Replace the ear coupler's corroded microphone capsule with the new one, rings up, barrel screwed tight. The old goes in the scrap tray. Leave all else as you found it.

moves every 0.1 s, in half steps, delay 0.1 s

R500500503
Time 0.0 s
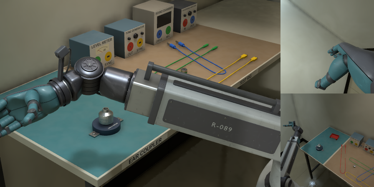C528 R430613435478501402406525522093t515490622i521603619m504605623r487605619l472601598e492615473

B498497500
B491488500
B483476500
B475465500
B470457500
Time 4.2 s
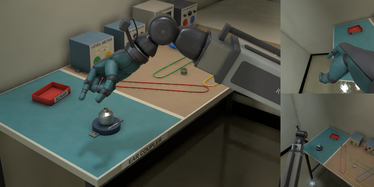C528 R469624480455562436439531573031t515512622i515581623m507536587r491531579l482532570e534597490

R503514531525522480500
R501514533525520480500
R500514531527520482500
R500516531527520482500
R501518533525520480500
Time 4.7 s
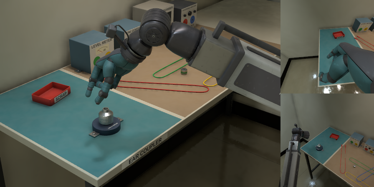C528 R470628489457582462459520589031t515513622i515582623m507536587r491531579l482532570e529593484

R500518534525520480500
R500516534525520480500
R501518535525522480500
R501520538523524480500
R501522541514526480500
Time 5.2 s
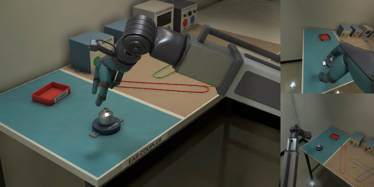C528 R471633498468594489479504598031t515513622i515582623m507536587r491531578l482532570e520594478

R501522547506530480500
R501526555500532480500
R501526555499534482500
R501528558499534482500
R503528557499534482500
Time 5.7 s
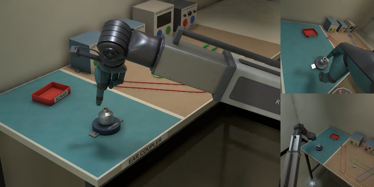C528 R472639511483599499508502600031t515513622i515582623m507536587r491531578l482532570e507597482

R503526557499532482500
R501526555497532483500
R501522547497526486500
R501516535499520487500
R501510521500512492500
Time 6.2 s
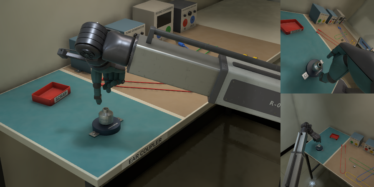C528 R474646525498600500534501594031t515513622i515582623m507536587r491531578l482532570e494601493

hold
R500500503
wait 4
R499500504
hold
hold
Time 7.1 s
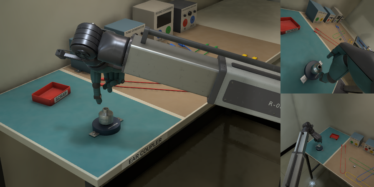C528 R474646527500600500538500593031t515513622i515582623m507536587r491531578l482532570e491602496

R501502501
R500516503
R500534503
R501552504
R501560504
R500552503
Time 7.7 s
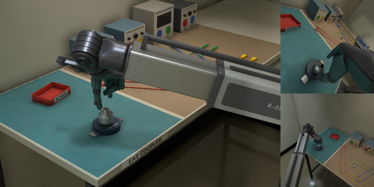C528 R474653527500600500538500593031t515513622i515582623m507536587r491531578l482532570e491608496

R500538503
R500528503
R500522503
hold
hold
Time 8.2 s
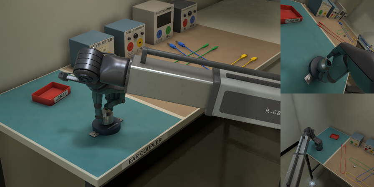C528 R474663527500600500538500593031t515513622i515582623m507536587r491531578l482532570e491617497

R500500500
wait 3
R500500503t500502500i500495500
Rt500505500i500492500
Rt500509500i500489500
Rt500509500i500495500
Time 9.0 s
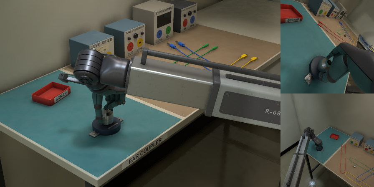C528 R474663527500600500538500593027t515515622i515578623m507536587r491531578l482532570e491617497

Rt500507500i500495500
Rt500494500i501498500
Rt501505498i502487498m500499498r500500497l501500499
Rt501516495i503476495m500498496r500499496l501499497
Rt502525492i504470492m500498496r500499496l502499496
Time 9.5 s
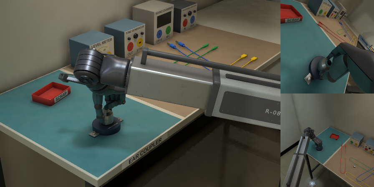C528 R474663527500600500538500593019t515520622i515572623m507536586r491531578l482532570e491617497

Rm500498496r500499496l502499496
R499500499500478500500t502526492i505469491m500498496r500499496l502500496
R497500500499438501500m500498496r500499496l501499496
R500500500499406501500t502525492i505468491m500499496r500499496l501499496
R500500500500394500500m500499496r500499496l501499496
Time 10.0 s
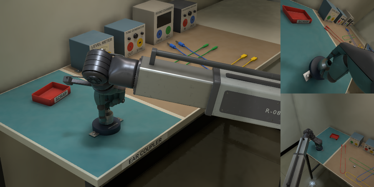C528 R474663527500600499510501599016t515521622i515571623m507533580r491530572l483530563e496617496

R500500500501394501500m500499496r500499496
R500500500500394503500m500499496r500499496
R501500499499394501500i505469491m500499496r500499496l500501499
R501500499499394501500
R500500500499394501500t501523493i505470492m500500497r500500496l500501499
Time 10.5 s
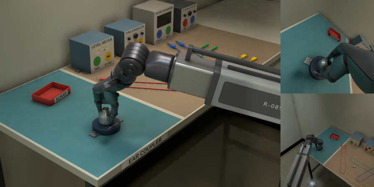C528 R474663527501600500425501566015t516522622i514571623m507531574r492528568l484530558e519618504

R501500501499394501500
R501498501500416503500
R501498501500456503500t501521493i504471492m500501498r500501497
Rt501521494i504472493
Ri504473493
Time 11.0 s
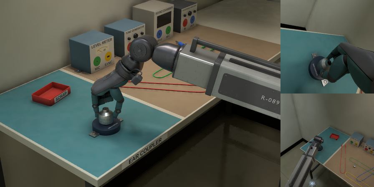C528 R474663527500600501400500506015t516521622i515571623m507532571r492528565l483531557e524618519

Rt500520494
R504500501t500510498i500486498r500500499l501500500
R508498500t501500500i499500500r500500501l500500501
R513496496499504499500t501499500r500500501l500500501
R514496489499510499500t501498500i500499500r499500500l500500501
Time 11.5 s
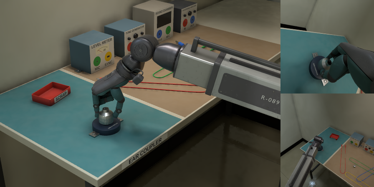C528 R474663527500600500400500506017t515522622i515575623m507532570r492529565l483531557e525618520

R514496483500514500500t500497500i500497500r500500499l500500499
R516494479500516500500
R517494480500516500500t500495500i501497500m500500501r501500500l500500501
R517494483500516500500t500495500i501497499m500501508r500500503l500500503
R517494486499516501500t500497500i500495499m500502509r499502509l500500508
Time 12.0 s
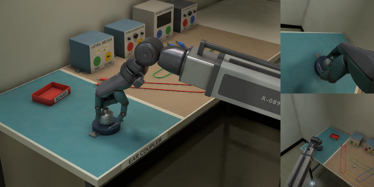C528 R477663522500600500402500518025t515517621i516582623m507532571r493529565l483531557e528617513

R516496490499516501500m499502509l500500508
R514498494500516500500t500501500i499493499m499503508r499501506l500501508
R513498499500516500500i498491499m499502507r500501504l500501505
R513498501500516500500i498492500m500502505r500501503l500502505
R514500506500518500500i497492500m500501503r500501502l500501502
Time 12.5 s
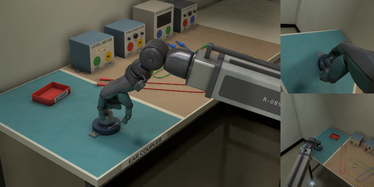C528 R480662519500600499405500531027t515516621i517581622m506536585r492531576l482531567e531617508

R514500511501518499500i497494500l500501502
R514500514501518499500l500501502
R510500516500518500500i496504500
R508500514500518500500i496509501
R507500516500516500500i497511501l500500501
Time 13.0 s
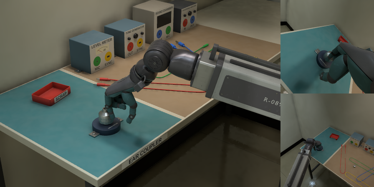C528 R484662520500600499410500545021t515516621i515568622m506536586r491532578l482533570e534617505

R504500518501516499500i497513500
R501500518501516499500i497514500
R497500517500516500500i497517499
R494500517500516500500i498519499
R490500516500516500500i498520499
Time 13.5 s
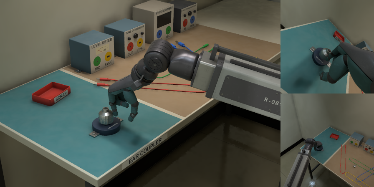C528 R486662524500600500418500557022t515516621i515570623m506537587r491532578l482532570e534617505

R487500513501516501500i498521499
R484502510501516501500i499520498
R483502506500514500500
R483500503500514500500i501507499
R484500501500514500500i501500500
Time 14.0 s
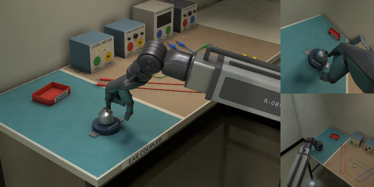C528 R483662526500600500426500567032t515516621i513591622m506537587r491532578l482532570e530617504

R483500500500516500500i501490501
R480500497500516500500i501488501
R480500494500516500500i501489501
R480500492500514500500i502491501
R480500489500514500500i502490501
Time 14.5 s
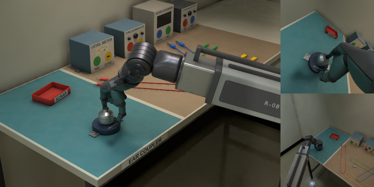C528 R479662526500600500437500578030t515516621i513586622m506536586r491532578l482532570e523617501

R480500486499514501500i503488501
R482500484499514501500i503487501
R484500482499514499500i502485501
R487500482499514499500i501484500
R490500482500514500500i501483500
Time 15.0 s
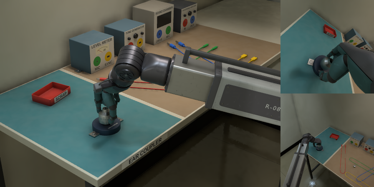C528 R474662522500600500448500585029t515516621i516585623m506536586r491532578l482532570e516616497

R494500483500516500500i500483499
R497500483499516499500i500484499
R503500486499516499500
R506500489499516499500i499490499
R506500492500516500500i498497500
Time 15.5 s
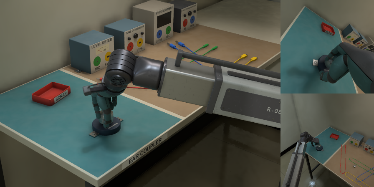C528 R472662518500600500460500592022t515516621i517569623m506537586r491532578l482532570e511616491

R507500493500516500500i498501500
R510500493500516500500i497505500
R513500496499516499500i497507500
R514500500499516499500i497509500
R514500503500516500500i498511500
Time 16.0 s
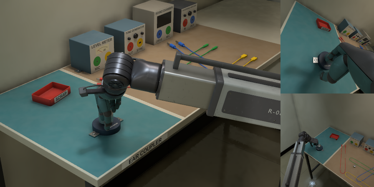C528 R474662515500600500473500596021t515516621i515568622m506537587r491532578l482532570e510616488

R516500504500516500500i498513500
R516500507500516500500i498515500
R513500510500516500500i498516500
R510500513499516499500i498519500
R510500516499516499500i498521500
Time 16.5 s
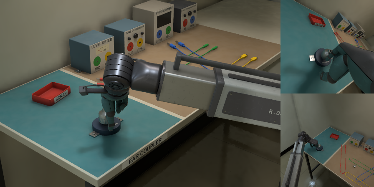C528 R478662515499600500487500599021t515516621i515569622m506537587r491532578l482532570e510616487

R508500517500516500500i498523500
R504500518501516499500i499524499
R497500520500514500500i499522498
R492500520500514500500i500519498
R492500517500514500500
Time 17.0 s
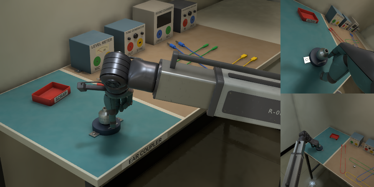C528 R480662518500600500502500600032t515516621i513589622m506537587r491532578l482532570e508616488

R490500516500514500500i502501500
R490500516500514500500i501490502
R487500513500516500500i501486502
R484500513500516500500i501488501
R480500511500514500500i501490501
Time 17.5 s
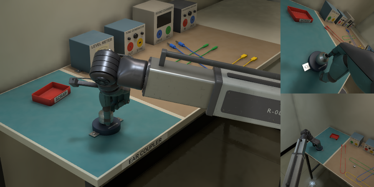C528 R477661522500600500516500599031t515516621i514587622m506537587r491532578l482532570e502616491

R479500510500514500500i502490501
R476500507500514500500i502489501
R476502504499514499500i502487500
R475502503499514499500i502486500
R475500500500514500500i502485500
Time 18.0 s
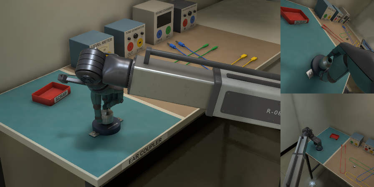C528 R472661524500600500529500596030t515516621i515586623m506537587r491532578l482532570e493615493

R477500497499514501500i501484500
R484500496499512501500i500484499
R493500496i500484499
Ri500484499
Ri499486499
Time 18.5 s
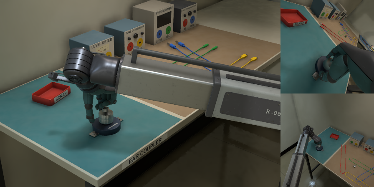C528 R468662525500600500538500593027t515516621i517580623m506537587r491532578l482532570e486615494

R501500496
Ri498487499
hold
R500500494i498488499
R496500490i498488499
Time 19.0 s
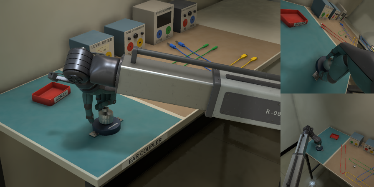C528 R467662525500600500537500593026t515516621i517578623m506537587r491532578l482532570e485615494

R493500484i497488499
R494500483i497490499
R500500483i497496499
R503498483i498501500
R507498484i498505500
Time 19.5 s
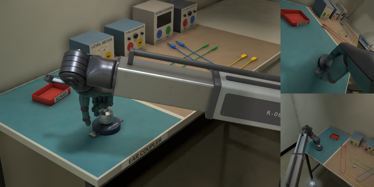C528 R466662521500600500538500593020t515516621i515566622m506537587r491532578l482532570e483615492

R508498486i498508501
R513500487i497509500
R516500487i497511500
R518500490i498513500
R520500494i498514500
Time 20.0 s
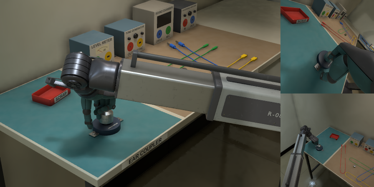C528 R467662517500600500538500593021t515516621i515569623m506537587r491532578l482532570e485615488

R523498497i498516499
R523498500i498518499
R523500503i498521499
R521500507i498522498
R520500511i498524498
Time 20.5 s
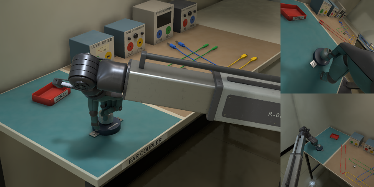C528 R473661515500600500538500593022t515516621i515570623m506537587r491532578l482532570e490615486

R517500517i499525497
R510500521i499524497
R506500523i500519497
R501498518i502507499
R501500516i502495502
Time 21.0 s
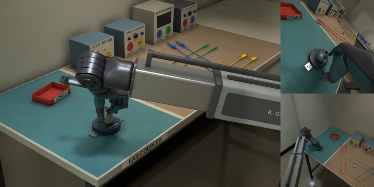C528 R476661518500600500538500592035t515516621i513596620m506537587r491532578l482532570e494615489

R497500517i501486503
R494500517i501485502
R492500517i500489501
R487500516i501490501
R482500513i502490501
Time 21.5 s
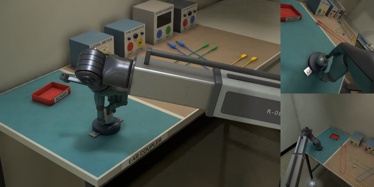C528 R475661522500600500538500592030t515516622i513585622m506537586r491532578l482532570e493615492

R479500510i503489501
R479500507i503487500
R477500503i502485500
R477500500i502485500
R479500496i501484500
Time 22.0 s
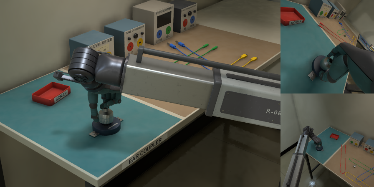C528 R471661525500600500538500592029t515516621i515585623m506537586r491532578l482532570e488615494

R483500492i501484500
R486500489i500484499
R489500486i499485499
R493500484
R496500484
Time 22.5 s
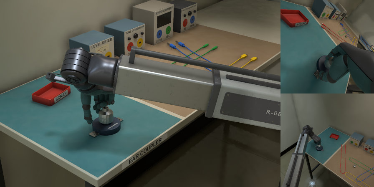C528 R466661523500600500538500593023t515516621i517573623m506537586r491532578l482532570e484615493

R500500483i498497499
R504498484i498501500
R507498484i498503500
R511498486i497506501
R516498487i497508501
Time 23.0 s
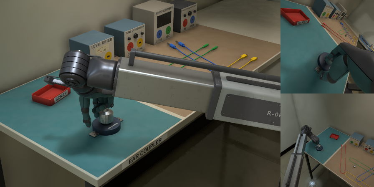C528 R466661519500600500537500593021t515516621i516568622m506537587r491532578l482532570e484615490

R518498490i497511500
R520498492i498513500
R521498496i498515500
R521498499i498516500
R525500494i498518499
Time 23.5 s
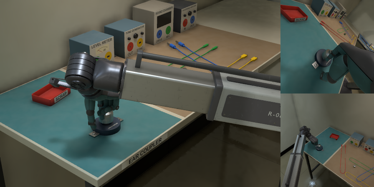C528 R470661516499600500538500593021t515516621i515569623m506537587r491532578l482532570e488615487

R530500484i498520499
R533500496i498521498
R535498521i499514499
R528500545i501498500
R513500555i502490501
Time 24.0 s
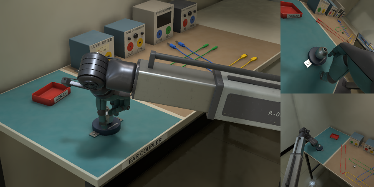C528 R478661516499600500538500593032t515516621i513591621m506537587r491532578l482532570e495615487

R489504557
R469508548i501494501
R470510533
R483504514i500498500
hold
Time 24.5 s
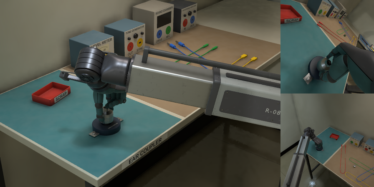C528 R474663527500600500538500592027t515516622i515580623m506537587r491532578l482532570e492616497

hold
Rt500498500i500499500
Rt500501500i500495500
Rt500505500i500494500
Rt500509500
Rt500508500
